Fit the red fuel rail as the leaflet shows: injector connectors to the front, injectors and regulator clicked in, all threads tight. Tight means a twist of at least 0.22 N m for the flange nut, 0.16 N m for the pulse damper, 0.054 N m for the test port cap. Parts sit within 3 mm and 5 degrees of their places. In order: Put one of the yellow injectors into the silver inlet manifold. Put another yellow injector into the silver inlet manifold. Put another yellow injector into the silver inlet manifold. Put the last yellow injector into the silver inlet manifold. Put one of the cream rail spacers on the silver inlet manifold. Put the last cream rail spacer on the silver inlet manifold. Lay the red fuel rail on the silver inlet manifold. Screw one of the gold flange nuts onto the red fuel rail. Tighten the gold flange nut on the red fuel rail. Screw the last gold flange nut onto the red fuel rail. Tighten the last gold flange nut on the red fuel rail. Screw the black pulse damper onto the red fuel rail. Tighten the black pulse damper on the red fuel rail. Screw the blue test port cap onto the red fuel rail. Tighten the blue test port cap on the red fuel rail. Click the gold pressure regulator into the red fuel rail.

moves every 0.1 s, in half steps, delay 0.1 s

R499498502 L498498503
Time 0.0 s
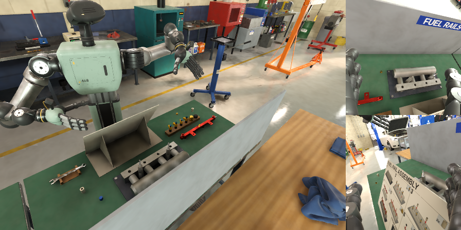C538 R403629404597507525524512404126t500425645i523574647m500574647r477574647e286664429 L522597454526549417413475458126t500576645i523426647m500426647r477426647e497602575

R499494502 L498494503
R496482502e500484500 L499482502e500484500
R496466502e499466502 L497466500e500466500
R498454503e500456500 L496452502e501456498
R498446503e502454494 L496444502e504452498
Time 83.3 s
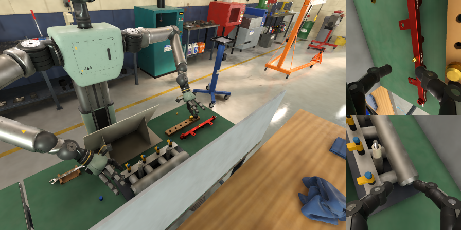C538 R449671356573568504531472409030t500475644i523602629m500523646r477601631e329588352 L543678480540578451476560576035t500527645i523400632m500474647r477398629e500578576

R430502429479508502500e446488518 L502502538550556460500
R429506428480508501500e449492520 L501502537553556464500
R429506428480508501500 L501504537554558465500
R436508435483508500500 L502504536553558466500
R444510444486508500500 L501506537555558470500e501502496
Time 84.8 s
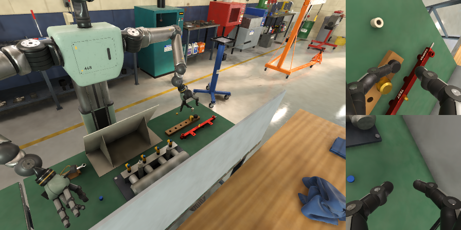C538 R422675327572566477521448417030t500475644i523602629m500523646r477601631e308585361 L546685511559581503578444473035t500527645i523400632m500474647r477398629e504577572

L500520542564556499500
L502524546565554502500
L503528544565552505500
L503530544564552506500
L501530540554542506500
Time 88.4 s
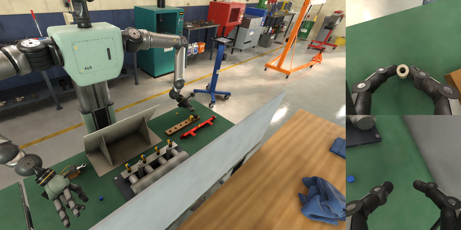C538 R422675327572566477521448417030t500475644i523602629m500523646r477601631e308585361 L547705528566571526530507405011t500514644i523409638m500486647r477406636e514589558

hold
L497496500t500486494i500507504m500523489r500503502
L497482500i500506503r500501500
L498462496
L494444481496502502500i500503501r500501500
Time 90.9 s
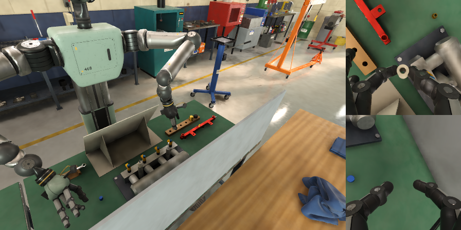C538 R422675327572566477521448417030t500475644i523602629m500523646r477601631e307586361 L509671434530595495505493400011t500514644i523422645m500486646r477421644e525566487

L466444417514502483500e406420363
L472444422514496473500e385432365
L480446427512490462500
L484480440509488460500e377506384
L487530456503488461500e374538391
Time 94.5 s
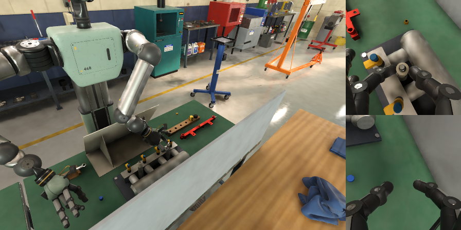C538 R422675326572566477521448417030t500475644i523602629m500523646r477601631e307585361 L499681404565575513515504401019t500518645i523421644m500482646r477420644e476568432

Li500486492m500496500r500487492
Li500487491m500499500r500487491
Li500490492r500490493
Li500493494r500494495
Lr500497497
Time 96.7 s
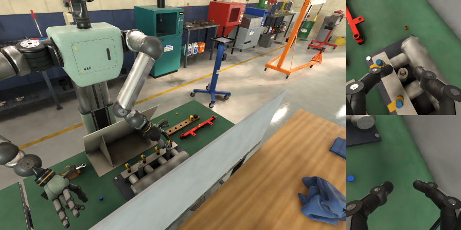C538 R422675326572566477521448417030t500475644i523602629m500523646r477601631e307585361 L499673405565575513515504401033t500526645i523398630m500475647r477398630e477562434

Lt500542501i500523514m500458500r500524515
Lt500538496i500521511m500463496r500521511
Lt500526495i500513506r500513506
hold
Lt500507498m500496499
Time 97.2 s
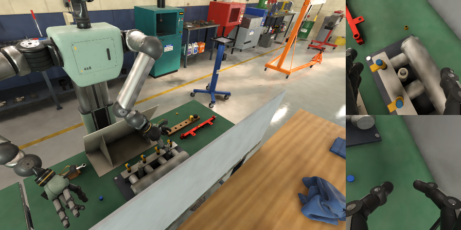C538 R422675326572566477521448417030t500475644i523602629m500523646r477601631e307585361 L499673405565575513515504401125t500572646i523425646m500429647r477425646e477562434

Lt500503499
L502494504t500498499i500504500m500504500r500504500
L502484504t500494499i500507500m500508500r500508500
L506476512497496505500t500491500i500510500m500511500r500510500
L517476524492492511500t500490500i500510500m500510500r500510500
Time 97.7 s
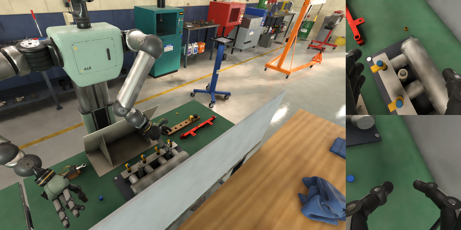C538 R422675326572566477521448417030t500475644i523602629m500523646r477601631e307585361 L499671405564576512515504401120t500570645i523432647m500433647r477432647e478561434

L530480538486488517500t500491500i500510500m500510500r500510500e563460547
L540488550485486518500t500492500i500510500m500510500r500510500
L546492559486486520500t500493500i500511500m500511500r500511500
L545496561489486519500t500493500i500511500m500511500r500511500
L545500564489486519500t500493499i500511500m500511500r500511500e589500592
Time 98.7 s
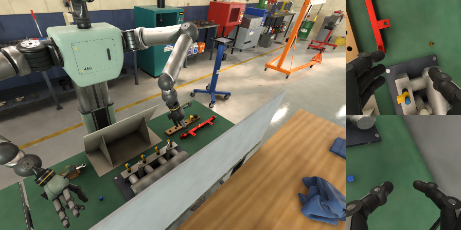C538 R422675326572566477521448417030t500475644i523602629m500523646r477601631e307585361 L522670433535594507540492409064t500547645i523465647m500466647r477466647e519555477

L548514561492488514500t500490500i500505500m500504500r500505500e538540610
L546516559494488513500t500489500e525536596
L545520558495488514500t500493500i500501500m500501500r500501500e517540590
L543522560494488515500t500496499i500504499m500504499r500503499e510544586
L546526559495488514500t500499500i500501500m500501500r500501500e505542587
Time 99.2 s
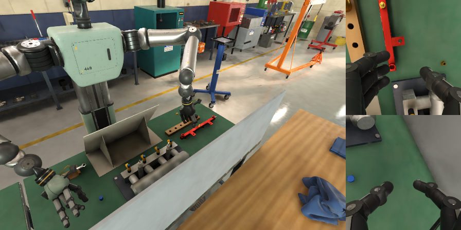C538 R422675326572566477521448417030t500475644i523602629m500523646r477601631e307586361 L534675449521598504551493414046t500534645i523471647m500471647r477471647e528565506

L545528558494488513500t500496500
L543532557495488514500t500496500i500501500m500501500r500501500
L542534554496490512500t500490498i500505499m500505499r500505499e497530547
L537538551498492510500t500498500i500499500m500499500r500499500e496532534
L536542550498492510500i500498500m500498500r500498500
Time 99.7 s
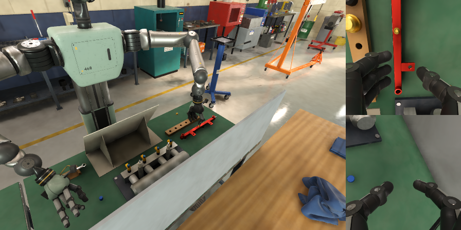C538 R422675327572566477521448417030t500475644i523602629m500523646r477601631e307586361 L546684464508600501561496420036t500528644i523475646m500475646r477475646e528575525

L532542542497492508500
L525538535498494506500
L516530526499496504500
L512524518498496503500
L506514512
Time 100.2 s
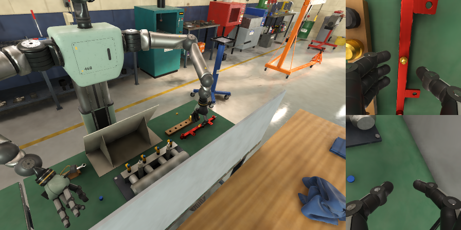C538 R422675327572566477521448417030t500475644i523602629m500523646r477601631e307585361 L554694474501600500565500424040t500529645i523472646m500472646r477472646e527580529

L503506507
hold
hold
hold
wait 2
L496496499
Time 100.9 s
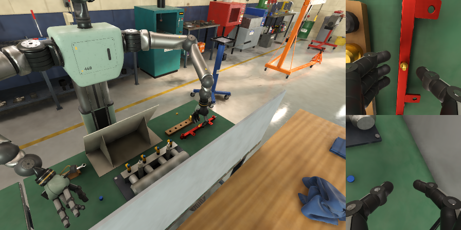C538 R422675327572566477521448417030t500475644i523602629m500523646r477601631e307585361 L555696475501600500566499425040t500529645i523472646m500472646r477472646e527581530

hold
hold
hold
L499512502
L500526500
L500530500
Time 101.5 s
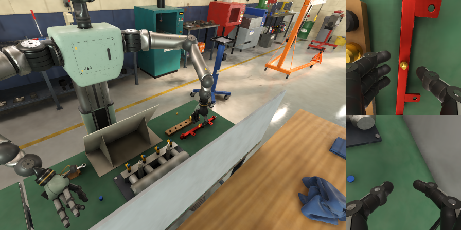C538 R422675327572566477521448417030t500475644i523602629m500523646r477601631e307585361 L554697475501600500566499425040t500529645i523472646m500472646r477472646e527581529

L499526502
L499520502
L498518503500500500500
L499514502
L500508500
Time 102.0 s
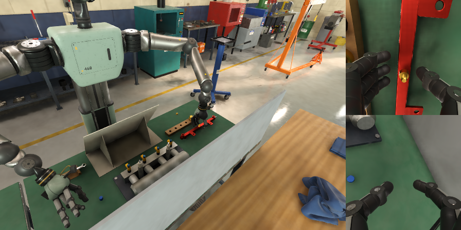C538 R422675327572566477521448417030t500475644i523602629m500523646r477601631e307585361 L554704475500600500566499425040t500529645i523472646m500472646r477472646e527584526

L499504502
hold
hold
hold
L497496500t500497500i500503500m500503500r500503500
Lt500493500i500507500m500507500r500506500
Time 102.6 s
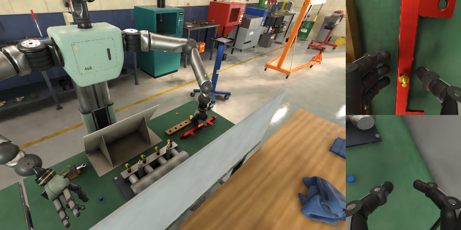C538 R422675327572566477521448417030t500475644i523602629m500523646r477601631e307585361 L554705475500600500566499424040t500529645i523472646m500472646r477472646e527585526

Lt500490500i500510500m500510500r500509500
Lt500489500i500511500m500511500r500511500
Lt500495500i500504500m500504500r500504500
Lt500493498i500504499m500504499r500503499
Lt500484493i500508497m500508497r500507497
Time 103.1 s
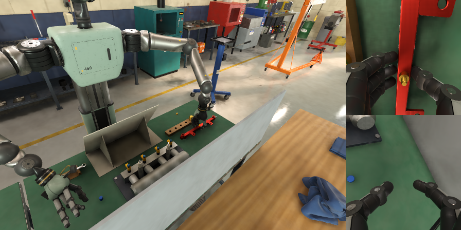C538 R422675327572566477521448417030t500475644i523602629m500523646r477601631e307585361 L554705474501600500566499425019t500519645i523483647m500483647r477482646e527585526

Lt500475488i500513495m500513495r500512496
Lt500476488i500514495m500513495r500512496
Lt500476488i500514495m500514495r500513496
hold
Lr500513495
Li500514495m500514495
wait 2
L499478502
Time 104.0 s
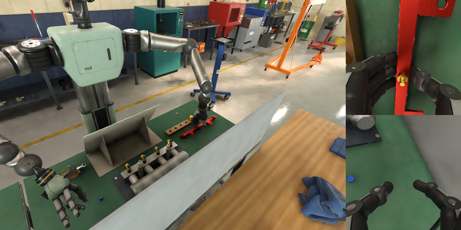C538 R422675327572566477521448417030t500475644i523602629m500523646r477601631e307585361 L554705475500600500566499424014t500516644i523484646m500484646r477484646e527585526

L496456499
L490434490
L481416482
Re505500496 L464410465e501464498
L447420450502500501500
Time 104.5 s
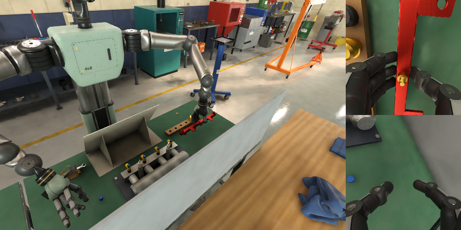C538 R422675327572566477521448417030t500475644i523602629m500523646r477601631e307585361 L552692472501600499566499424014t500516644i523484646m500484646r477484646e527580530

L437432436
L432442430
L429452428
L426460428
L424468427e505482427
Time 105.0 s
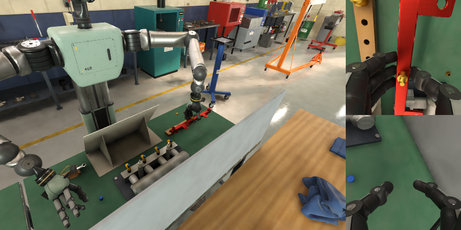C538 R422675326572566477521448417030t500475644i523602629m500523646r477601631e307585361 L536675455500600500566500425014t500516644i523484646m500484646r477484646e528574522

L424472424e500484414
L423476421e496486412
L422480423500500503500e489478404
L424484424e483474402
L424488424e478484403
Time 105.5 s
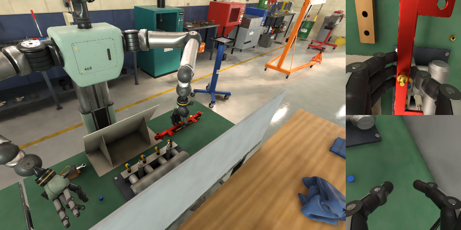C538 R422675326572566477521448417030t500475644i523602629m500523646r477601631e307585361 L515668433499600500566501425014t500516644i523484646m500484646r477484646e528569500

L422490423500500500500
L424494424
L422500423e459498402
L425502425e449488403
L429506430e447496411
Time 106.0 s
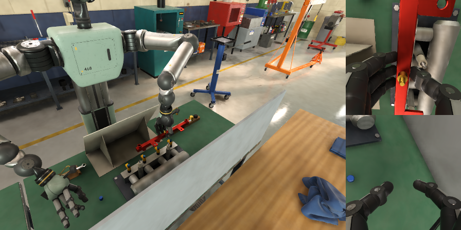C538 R422675326572566477521448417030t500475644i523602629m500523646r477601631e307585361 L493667411499600501566501425014t500516644i523484646m500484646r477484646e519567473

L436512438e449514423
L456518459e464520447
L475520477499500502500e476518468
L489512492t500477489i500515494m500515494r500514495
hold
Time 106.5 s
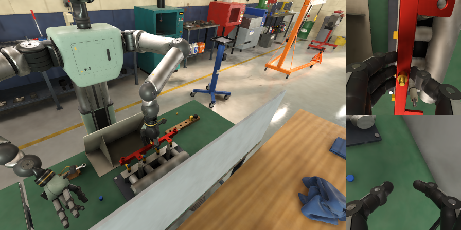C538 R422675326572566477521448417030t500475644i523602629m500523646r477601631e307586361 L479672396499600501566502425014t500516644i523484646m500484646r477484646e508569456

hold
hold
hold
hold
L502496504
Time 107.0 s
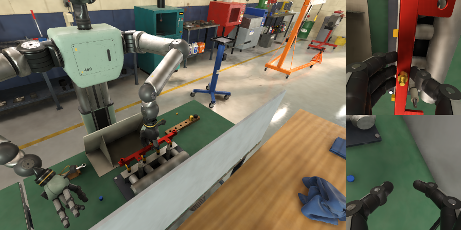C538 R422675326572566477521448417030t500475644i523602629m500523646r477601631e307586361 L478673396498600501566502425014t500516644i523484646m500484646r477484646e508569456

L504496505
hold
hold
hold
L499506504501500498500
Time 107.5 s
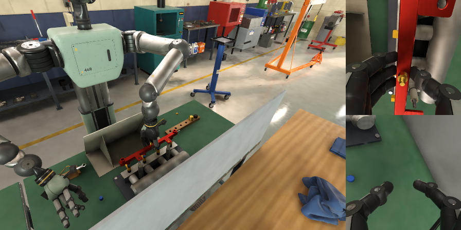C538 R422675326572566477521448417030t500475644i523602629m500523646r477601631e307586361 L479673396498600501566502425014t500516644i523484646m500484646r477484646e508569456

L499516504503500500500
L498518503
L499514502
L500512503
L501512506
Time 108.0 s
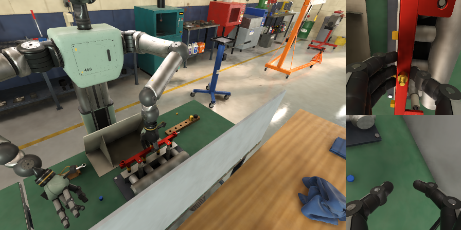C538 R422675326572566477521448417030t500475644i523602629m500523646r477601631e307586361 L478677396498600502566503425014t500516644i523484646m500484646r477484646e507572455

L499510504
L500508503
L500504503
L500502503
hold
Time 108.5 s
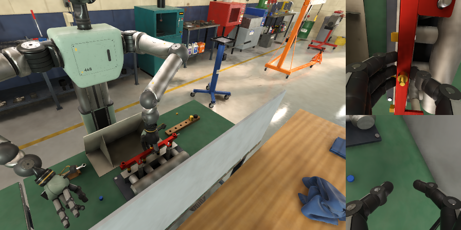C538 R422675326572566477521448417030t500475644i523602629m500523646r477601631e307586361 L478680396498600502566503425014t500516644i523484646m500484646r477484646e507574454

hold
L500504503t500488495i500508497m500508497r500507497
Lt500499500i500501500m500501500r500501500
Lt500501500i500499500m500499500r500499500
hold
L500502503t500500499i500499500m500499500r500499500
Lt500501500i500499500m500499500r500499500
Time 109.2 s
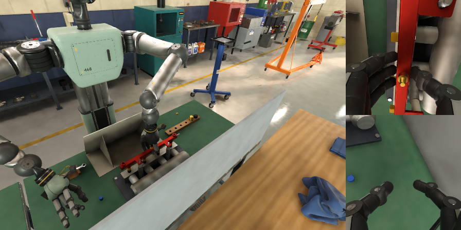C538 R422675326572566477521448417030t500475644i523602629m500523646r477601631e307586361 L478680396498600502566503425018t500518644i523483646m500483646r477483646e507574454

Lt500505500i500495500m500495500r500495500
Lt500508501i500493500m500493500r500493500
Lm500495500r500495500
Li500497500
Lt500502500m500499500
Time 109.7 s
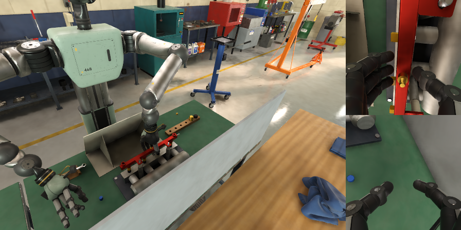C538 R422675326572566477521448417030t500475644i523602629m500523646r477601631e307586361 L478680396499600502566503425030t500524644i523477647m500477646r477477646e507574454

hold
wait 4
L499482504
L499456504
L500452503
L499474504
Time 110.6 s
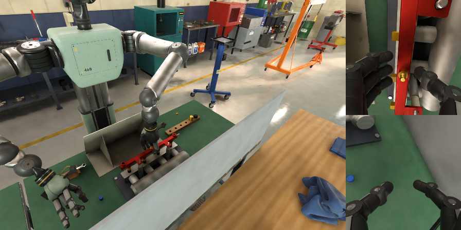C538 R422675326572566477521448417030t500475644i523602629m500523646r477601631e307586361 L478676396499600502566502425033t500526645i523476647m500476647r477476646e508571455

L499492504
hold
hold
L500500503t500502501i500496501m500497501r500495502
Lt500514505i500483503m500486504r500480504
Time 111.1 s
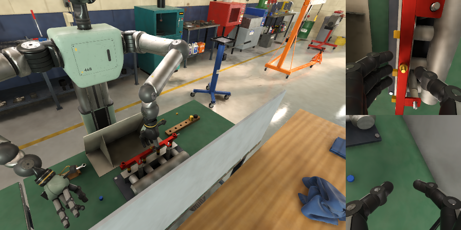C538 R422675326572566477521448417030t500475644i523602629m500523646r477601631e307586361 L478673396498600502566503425033t500526645i523476647m500476647r477476646e508570456

Lt500528505i500453500m500468504r500453500
Lt500540501i500439490m500460500r500440490
Lt500536497i500447484m500465496r500448483
Li500466482r500467482
Lt500515496i500483488r500482487
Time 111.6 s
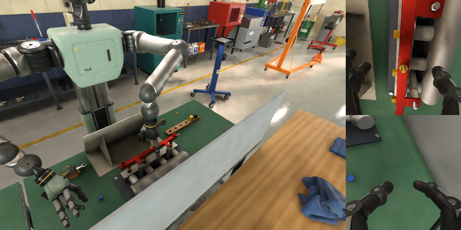C538 R422675326572566477521448417030t500475644i523602629m500523646r477601631e307586361 L478673396498600502566503425109t500562649i523415642m500435649r477415642e508570456

Li500492493r500491493
Lt500504498i500496496
L500490503t500498499i500497497m500503500
L503478500500498500500t500493500m500506500
L516466494498490499500t500491500m500509500
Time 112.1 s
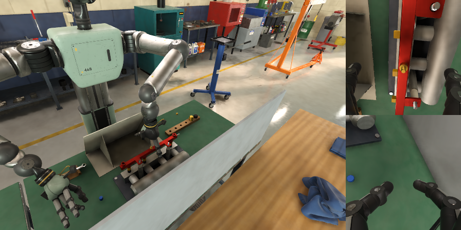C538 R422675326572566477521448417030t500475644i523602629m500523646r477601631e307586361 L478672396498600502566503425126t500574645i523401632m500427647r477397629e508569456

L535458485498478499500t500490499m500510499
L551454494497464500500t500491499i500497497m500510499e508476516
L566454517497450500500t500492499m500510499e521462537
L569458544497444500500t500494500m500510500e533464557
L566466566497442500500t500494500m500511500
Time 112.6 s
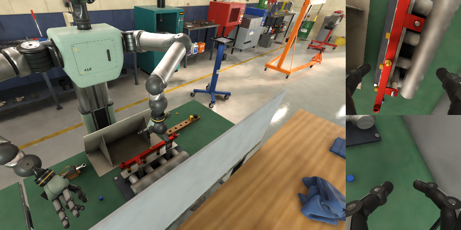C538 R422675326572566477521448417030t500475644i523602629m500523646r477601631e307586361 L489662395498600500583501445100t500561645i523401632m500443646r477397629e511562461

L557478579497444500500t500493500m500511499
L550484585497446500500t500492500m500511494e534484580
L545490588498448499500t500491500m500511489e529480584
L540494589499452502500t500491499m500511486
L537500593499454502500t500491496m500510490
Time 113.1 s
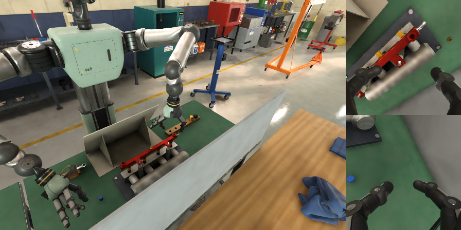C538 R422675326572566477521448417030t500475644i523602629m500523646r477601631e307586361 L505656415499600497600501494072t500551645i523401633m500461641r477397629e522557485

L536504591499454502500t500491492m500510495
L534508595499454502500t500491490m500510499
L530510597498456503500t500491487m500505499
L526512594496458502500t500491491m500505500e500518598
L525516593499458502500t500492495m500504500
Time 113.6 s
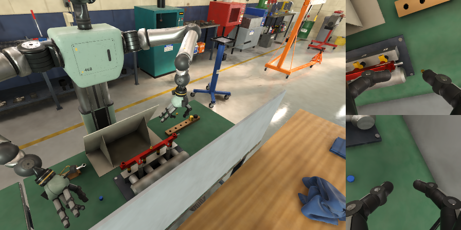C538 R422675326572566477521448417030t500475644i523602629m500523646r477601631e307586361 L514657440499600494593503537042t500536634i523401633m500476631r477397629e527563513

L522518594499458502500t500493498
L520522593499458502500t500494500
L516526595498458503500t500493501
L513530592498460503500t500497500m500502499
L511534591498462503500t500496498i500498499m500507496r500502502
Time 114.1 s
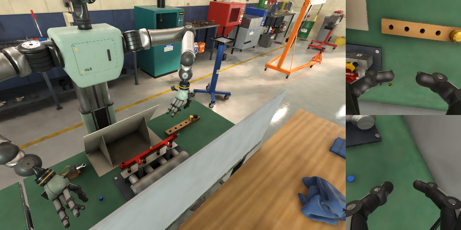C538 R422675326572566477521448417030t500475644i523602629m500523646r477601631e307586361 L521663466499600492570506571028t500526629i523401633m500480631r477397629e523571542

L510536590499462502500t500499500i500496497m500499500r500501500
L505540587499464502500t500499500m500501500
L500544586499464504500t500499501m500497502r500498498
L497550584499466504500m500498501r500498498
L495554580498466503500i500498498
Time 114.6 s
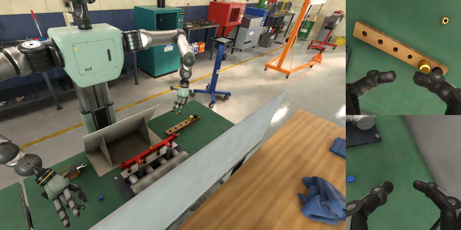C538 R422675327572566477521448417030t500475644i523602629m500523646r477601631e307586361 L523674490499599490541510591023t500523629i523399631m500482630r477401632e510581566

L491558575499468502500t500499500r500496496
L486564571499470502500r500496496
L482564561499474502500e469498527
L480560549499480502500e484486516
L480554539499484502500e497482505
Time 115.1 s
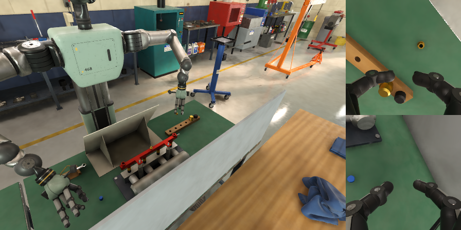C538 R422675327572566477521448417030t500475644i523602629m500523646r477601631e307586361 L521691510500599489512511599024t500522629i523399631m500480630r477401633e497585579

L483544527497488500500e503484500
L488528516497492500500r500496496e506488495
hold
L496500502500500500500
hold
